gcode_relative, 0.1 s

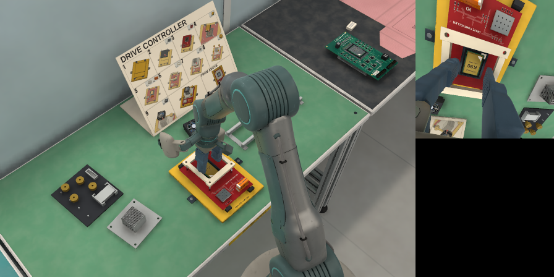R 503 -87 65, -1 10 -99, -11 99 10, 50. Base. Camera -120 407 1273, 46 -38 -80, -63 -78 1

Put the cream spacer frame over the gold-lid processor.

G91 G1 X-0.4 Y-0.9 Z-0.7 A0.1 B-0.1 C-0.3 S53.1
